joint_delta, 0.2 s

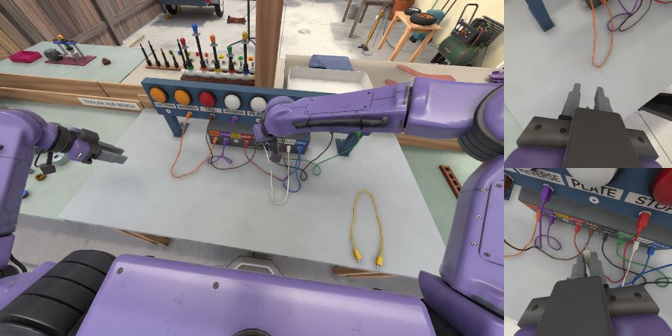R joints 126 14 54 100 -71 -50 70, 550 25 174, 44 23 -87, 45 -89 -1, 12. L joints 150 117 53 109 -47 -114 -5, 409 489 183, 35 -35 -87, -71 -71 0, 29. Torso joints 741. Base. Head 7 56. Camera 120 9 624, 55 7 -83, 12 -99 0

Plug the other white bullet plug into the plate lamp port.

R483397486372551442613488 L500500500500500500499500 B500500500
